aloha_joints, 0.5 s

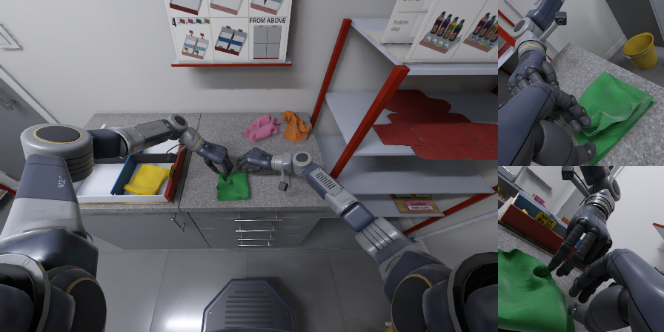R joints 32 41 -70 63 114 -46 -86, 551 26 46, 19 58 -79, 24 76 61, 5, tips 15 37 124, 24 57 126, 6 57 126, -10 40 66, -21 39 60. L joints 26 83 -119 49 -23 68 74, 534 108 48, -4 -17 -98, 24 95 -18, 20, tips 15 -30 124, 24 -64 125, 6 -64 125, -10 -40 66, -22 -39 60. Torso joints 649. Base. Head 0 52. Camera 110 0 633, 61 0 -79, 0 -100 0
[0.462, 1.446, -2.084, 0.848, -0.406, 1.184, 1.283, 0.20, 0.015, -0.030, 0.124, 0.024, -0.064, 0.125, 0.006, -0.064, 0.125, -0.010, -0.040, 0.066, -0.022, -0.039, 0.060, 0.554, 0.718, -1.219, 1.105, 1.996, -0.798, -1.500, 0.05, 0.015, 0.037, 0.124, 0.024, 0.057, 0.126, 0.006, 0.057, 0.126, -0.010, 0.040, 0.066, -0.021, 0.039, 0.060, 0.649, 0.000, 0.000, 0.000, 0.000, 0.908]

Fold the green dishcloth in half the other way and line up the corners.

[0.455, 1.424, -2.086, 0.832, -0.410, 1.177, 1.272, 0.20, 0.016, -0.030, 0.124, 0.024, -0.064, 0.125, 0.006, -0.064, 0.125, -0.010, -0.040, 0.066, -0.021, -0.039, 0.060, 0.525, 0.683, -1.178, 1.043, 2.023, -0.819, -1.586, 0.05, 0.015, 0.037, 0.124, 0.024, 0.056, 0.125, 0.006, 0.057, 0.125, -0.010, 0.041, 0.066, -0.021, 0.039, 0.059, 0.649, 0.000, 0.000, 0.000, -0.001, 0.907]
